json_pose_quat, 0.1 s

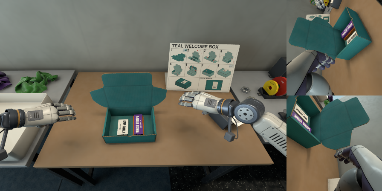R 530 -180 163, 50 13 -85, 21 94 27, 96, tips 15 -12 123, 21 106 124, 4 107 125, -13 107 121, -28 104 102. L 394 384 177, 46 7 -89, -37 92 -12, 91, tips 15 6 125, 21 -100 126, 4 -100 125, -12 -100 122, -28 -99 105. Base. Head 6 48. Camera 128 9 671, 66 7 -74, 10 -99 0
{"right": {"position": [0.530, -0.180, 0.163], "rotation": [0.248, 0.140, 0.953, 0.106], "gripper": 0.096, "thumb": [0.015, -0.012, 0.123], "index": [0.021, 0.106, 0.124], "middle": [0.004, 0.107, 0.125], "ring": [-0.013, 0.107, 0.121], "little": [-0.028, 0.104, 0.102]}, "left": {"position": [0.394, 0.384, 0.177], "rotation": [0.239, -0.198, 0.951, -0.013], "gripper": 0.091, "thumb": [0.015, 0.006, 0.125], "index": [0.021, -0.100, 0.126], "middle": [0.004, -0.100, 0.125], "ring": [-0.012, -0.100, 0.122], "little": [-0.028, -0.099, 0.105]}, "base": [0.000, 0.000, 0.000], "head": [0.103, 0.839]}

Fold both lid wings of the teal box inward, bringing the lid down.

{"right": {"position": [0.552, -0.170, 0.165], "rotation": [0.310, 0.086, 0.941, 0.108], "index": [0.022, 0.106, 0.124], "ring": [-0.012, 0.107, 0.121], "little": [-0.028, 0.104, 0.103]}, "left": {"position": [0.395, 0.407, 0.180], "rotation": [0.303, -0.157, 0.940, -0.011], "gripper": 0.096, "thumb": [0.015, 0.011, 0.124], "index": [0.021, -0.105, 0.125], "middle": [0.004, -0.106, 0.125], "ring": [-0.012, -0.106, 0.122], "little": [-0.029, -0.104, 0.102]}}
